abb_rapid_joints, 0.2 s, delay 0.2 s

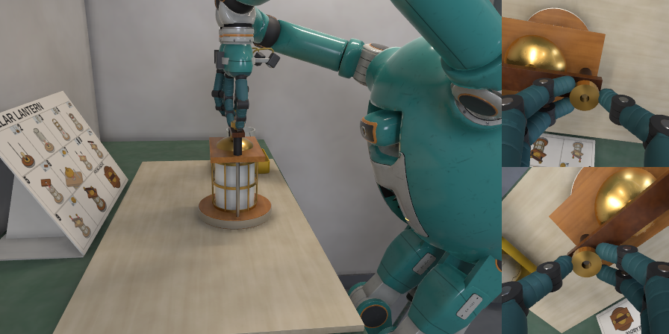R joints 121 52 -69 95 -74 100 -160, 486 -73 247, 0 0 -100, 61 79 0, 20, tips 0 -19 145, 12 18 147, -12 17 146. L joints 147 52 -106 95 -55 78 158, 485 65 248, 0 -1 -100, -10 99 0, 21, tips 0 20 145, 12 -18 147, -12 -18 146. Torso joints 409. Base. Camera 549 830 403, -11 -94 -31, -99 11 1
T_ROB_R: MoveAbsJ [121.1,51.9,-69.1,95.3,-74.4,100.0,-160.0], vmax, fine, tool0;
T_ROB_R: g_MoveTo 19.9;
T_ROB_R: Set_thumb [0.0,-19.4,145.3];
T_ROB_R: Set_index [11.5,17.9,146.7];
T_ROB_R: Set_middle [-11.5,17.4,146.1];
T_ROB_L: MoveAbsJ [146.9,52.0,-106.5,95.0,-54.5,77.7,158.4], vmax, fine, tool0;
T_ROB_L: g_MoveTo 20.8;
T_ROB_L: Set_thumb [0.0,20.3,145.2];
T_ROB_L: Set_index [11.5,-17.6,146.6];
T_ROB_L: Set_middle [-11.5,-17.5,146.4];
Set_torso [408.6];
Set_base [0.0,0.0,0.0];

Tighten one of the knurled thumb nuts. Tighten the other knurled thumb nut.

T_ROB_R: MoveAbsJ [123.9,52.6,-73.5,95.3,-72.3,97.1,-108.9], vmax, fine, tool0;
T_ROB_R: g_MoveTo 2.7;
T_ROB_R: Set_thumb [0.0,5.8,132.4];
T_ROB_R: Set_index [11.5,-3.7,138.3];
T_ROB_R: Set_middle [-11.5,-2.1,138.6];
T_ROB_L: MoveAbsJ [140.1,52.8,-97.2,94.5,-59.9,83.0,109.6], vmax, fine, tool0;
T_ROB_L: g_MoveTo 3.1;
T_ROB_L: Set_thumb [0.0,-6.0,133.0];
T_ROB_L: Set_index [11.5,2.3,138.3];
T_ROB_L: Set_middle [-11.5,1.9,138.1];
Set_torso [409.7];
